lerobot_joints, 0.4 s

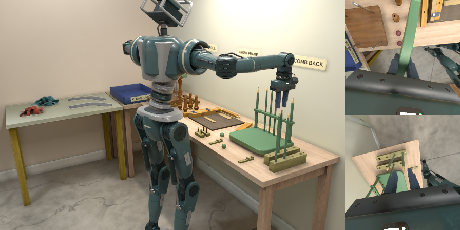R joints 89 118 -89 102 -89 91 90, 205 -610 340, 0 1 -100, -96 27 0, 28. L joints 83 74 -79 85 88 -93 -23, 453 485 344, 1 -1 -100, -56 -83 0, 19. Torso joints 498. Base. Camera -1093 -1320 765, 63 71 -31, 74 -67 -3
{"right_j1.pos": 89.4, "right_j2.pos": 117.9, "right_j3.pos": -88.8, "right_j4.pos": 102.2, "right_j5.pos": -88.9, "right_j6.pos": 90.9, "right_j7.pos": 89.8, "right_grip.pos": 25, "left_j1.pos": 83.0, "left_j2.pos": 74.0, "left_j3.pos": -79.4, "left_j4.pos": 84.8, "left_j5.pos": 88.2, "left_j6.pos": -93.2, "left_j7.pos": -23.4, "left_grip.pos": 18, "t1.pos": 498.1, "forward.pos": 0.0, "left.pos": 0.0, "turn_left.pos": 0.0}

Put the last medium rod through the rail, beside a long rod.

{"right_j1.pos": 88.2, "right_j2.pos": 117.2, "right_j3.pos": -98.4, "right_j4.pos": 101.9, "right_j5.pos": -91.2, "right_j6.pos": 80.5, "right_j7.pos": 90.4, "right_grip.pos": 25, "left_j1.pos": 83.3, "left_j2.pos": 74.0, "left_j3.pos": -79.2, "left_j4.pos": 84.7, "left_j5.pos": 88.2, "left_j6.pos": -93.8, "left_j7.pos": -23.4, "left_grip.pos": 0, "t1.pos": 494.7, "forward.pos": 0.0, "left.pos": -0.1, "turn_left.pos": 0.0}
